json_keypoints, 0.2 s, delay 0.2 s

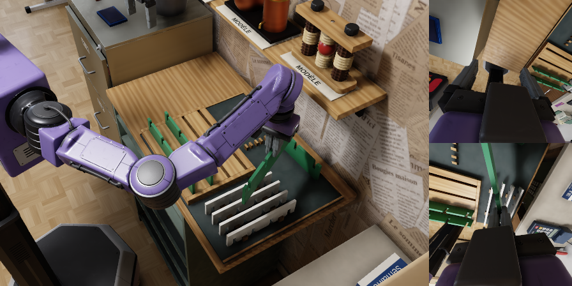R 474 -568 205, 2 0 -100, 23 -97 1, 7. L 537 40 284, 0 0 -100, 0 -100 0, 94. Base. Camera -134 -987 1019, 47 49 -74, 72 -69 0
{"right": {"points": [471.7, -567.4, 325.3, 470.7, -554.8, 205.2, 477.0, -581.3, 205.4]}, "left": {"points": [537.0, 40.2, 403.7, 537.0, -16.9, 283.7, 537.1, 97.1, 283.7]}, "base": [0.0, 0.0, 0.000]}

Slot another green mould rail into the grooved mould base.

{"right": {"points": [466.7, -485.3, 324.8, 463.8, -475.3, 204.8, 475.3, -491.7, 204.9]}, "left": {"points": [536.7, 40.4, 403.8, 536.7, -16.8, 283.9, 536.7, 97.2, 283.7]}, "base": [-0.2, 0.0, 0.000]}
